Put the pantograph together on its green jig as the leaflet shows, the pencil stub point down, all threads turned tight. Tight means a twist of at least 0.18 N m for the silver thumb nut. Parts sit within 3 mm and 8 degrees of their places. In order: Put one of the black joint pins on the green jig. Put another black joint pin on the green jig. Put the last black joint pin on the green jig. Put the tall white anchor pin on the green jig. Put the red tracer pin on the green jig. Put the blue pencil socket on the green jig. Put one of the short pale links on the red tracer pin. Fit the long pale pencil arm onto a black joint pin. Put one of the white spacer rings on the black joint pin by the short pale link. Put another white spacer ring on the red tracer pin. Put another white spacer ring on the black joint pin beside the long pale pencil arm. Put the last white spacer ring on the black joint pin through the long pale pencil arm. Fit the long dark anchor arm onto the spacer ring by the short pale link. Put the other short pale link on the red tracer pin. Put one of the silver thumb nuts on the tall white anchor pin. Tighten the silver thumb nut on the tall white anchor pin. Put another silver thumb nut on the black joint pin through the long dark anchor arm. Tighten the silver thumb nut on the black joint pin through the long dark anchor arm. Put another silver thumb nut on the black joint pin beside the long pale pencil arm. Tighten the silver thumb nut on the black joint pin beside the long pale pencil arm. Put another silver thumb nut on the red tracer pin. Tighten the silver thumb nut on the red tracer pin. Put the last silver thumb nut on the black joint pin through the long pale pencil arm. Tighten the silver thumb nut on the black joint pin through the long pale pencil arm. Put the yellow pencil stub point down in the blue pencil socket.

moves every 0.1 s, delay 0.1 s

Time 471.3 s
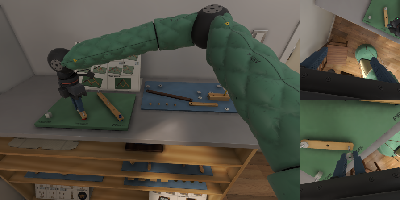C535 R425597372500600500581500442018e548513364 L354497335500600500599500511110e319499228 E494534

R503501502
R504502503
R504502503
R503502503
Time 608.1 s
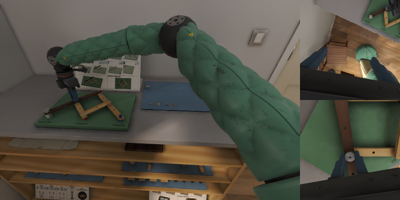C535 R406602399501600501577500437027e525519361 L355497334500600500599500511110e319499228 E494534

hold
hold
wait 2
R502494499
R504489499500499500500
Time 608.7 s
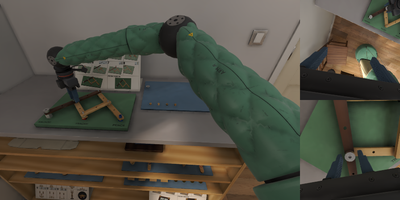C535 R406602399501600501576500436038e525519361 L355497335500600500599500511110e319499228 E494534

R510484501500497500500
R519482504500494500500
R532484508500490500500
R544489510500485500500
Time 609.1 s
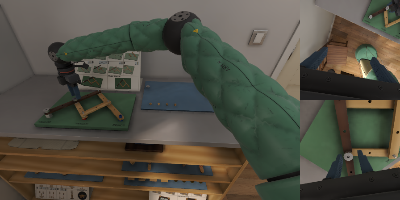C535 R410597400501600501579500439038e529516362 L355497334500600500599500511110e319499228 E494534

R553494513500482500500
R557497514500481500500
R558498514499480500500
R558498514499480500500
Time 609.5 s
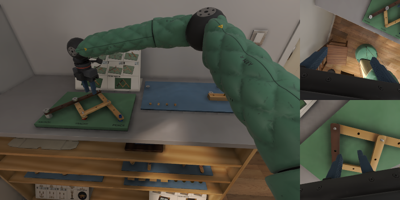C535 R429594405500600501591500459038e548515365 L355497335500600500599500511110e319499228 E494534

R556499513500481500500
R557499513500480500500e544506501
R557499513500480500500
R559498515500480500500
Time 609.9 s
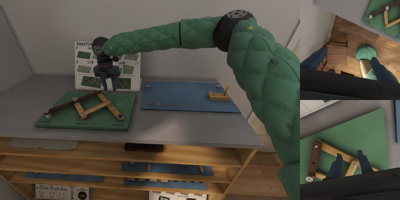C535 R453594410500600501599500487038e570516365 L354497334500600500599500511110e318500228 E494534

R559499515500480500500
R557498514500481500500
R558498514500480499500
R558498513499480499500e537509493
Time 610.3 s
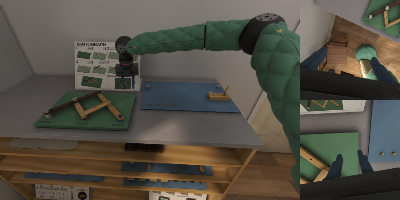C535 R479594418499600501598500519038e596520362 L354497334500600500599500511110e318500228 E494534

R557499513499481500500e536509492
R558499514500481500500e536511491
R559499514500480500500e535512490
R558498514500480500500e533511489
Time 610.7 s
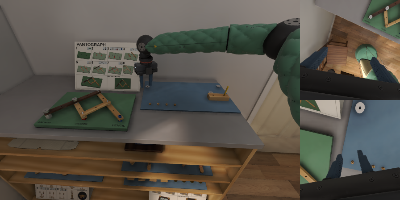C535 R500594423499600500590500543038e609522359 L354497334500600500599500511110e318500228 E494534

R557498514500480500500e531511489
R557499514500480500500e529511489
R556499513500481500500
R557498514500481499500
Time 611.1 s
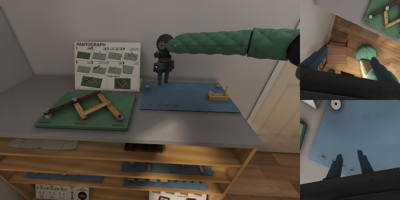C535 R523594429499600500574501567038e624525352 L354497334500600500599500511110e317500228 E494534

R559498514500480499500
R557499514500480500500
R558499513500480500500e521509488
R558499514500481500500e518508489
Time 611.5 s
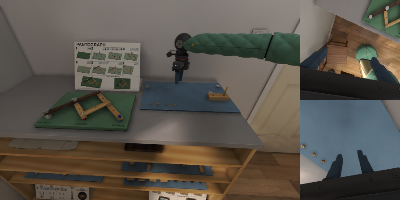C535 R547594435500600500552500585038e637529345 L353498334500600500599500511110e317500228 E494534

R558498514500480500500e517508489
R558500514500480500500e515509490
R558499514501480500500e513509492
R557499514501481500500e511508493
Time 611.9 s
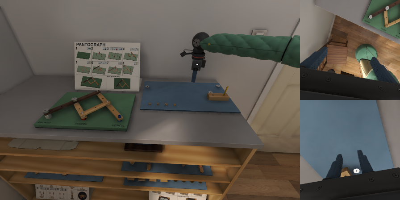C535 R570594441499600499526501597038e646531339 L353497335500600500599500511110e317500228 E494534

R557499513500480499500
R557499513500480499500
R557500513500481500500
R553502513500482500500
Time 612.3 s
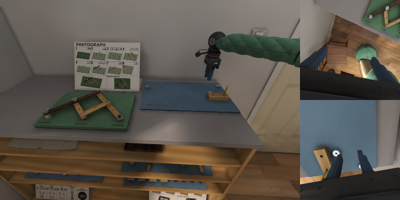C535 R597594447500600500494500600038e654535333 L353497335500600500599500511110e317501228 E494534

R544508511500485500500
R532514507501489500500e498506504
R520519504501493499500e497507504
R510519502
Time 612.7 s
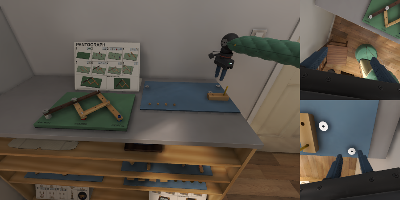C535 R613599452500600500475500597038e655538332 L353497335500600500599500511110e316500228 E494534

R503517500500499500500
R501511499
R500504498
hold
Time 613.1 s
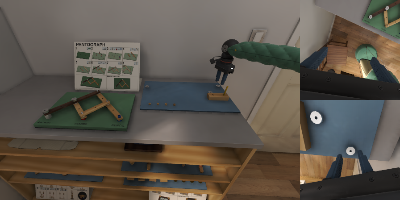C535 R615606452500600499473500596038e655540332 L353497335500600500599500511110e317500228 E494534

R500498499
hold
hold
R500499499
R499499499
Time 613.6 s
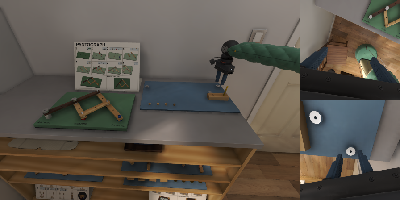C535 R615606452500600500473500596038e655540332 L353497335500600500599500511110e317500228 E494534

R499499499
R499499499
hold
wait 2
R501502499
